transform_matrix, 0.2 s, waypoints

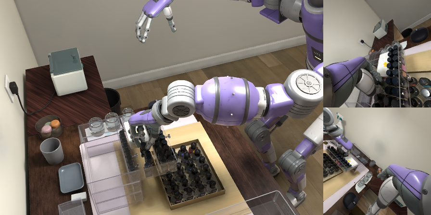R 531 -263 992, 0 0 -100, 100 0 0, 96, tips 15 -12 123, 21 106 124, 4 106 125, -13 107 122. L 737 5 832, 23 11 -97, -42 91 0, 9, tips 15 -33 124, 24 -56 126, 6 -58 125, -10 -43 55. Camera 962 564 1525, -34 -65 -68, -87 49 -4
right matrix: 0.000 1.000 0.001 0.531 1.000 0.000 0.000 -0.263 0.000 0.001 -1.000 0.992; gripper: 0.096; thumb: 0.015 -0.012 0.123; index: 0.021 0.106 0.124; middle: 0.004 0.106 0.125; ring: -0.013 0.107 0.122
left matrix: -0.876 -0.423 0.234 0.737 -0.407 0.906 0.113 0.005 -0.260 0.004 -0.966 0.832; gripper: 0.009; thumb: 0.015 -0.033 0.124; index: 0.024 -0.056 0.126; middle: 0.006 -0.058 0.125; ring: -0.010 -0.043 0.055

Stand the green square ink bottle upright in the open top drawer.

right matrix: 0.000 1.000 0.001 0.531 1.000 0.000 -0.001 -0.263 -0.001 0.001 -1.000 0.993
left matrix: -0.876 -0.423 0.234 0.737 -0.407 0.906 0.114 0.005 -0.260 0.004 -0.966 0.833; gripper: 0.011; thumb: 0.015 -0.031 0.124; index: 0.024 -0.057 0.126; middle: 0.007 -0.059 0.125; ring: -0.010 -0.043 0.056
